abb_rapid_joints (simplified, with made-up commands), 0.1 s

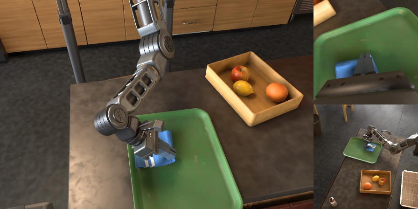R joints -13 39 57 75 13 -112 80, 912 -37 32, 22 68 -70, 95 -31 -1, 4. Torso joints 477. Camera 1357 -229 750, -65 22 -72, 31 95 0
MoveAbsJ [-13.2,39.4,56.7,74.5,13.0,-111.7,79.5], v10, fine, tool0;
g_MoveTo 3.7;
Set_torso [477.4];

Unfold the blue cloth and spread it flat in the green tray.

MoveAbsJ [-13.2,39.5,56.7,74.2,13.1,-111.4,79.3], v30, fine, tool0;
g_MoveTo 6.7;
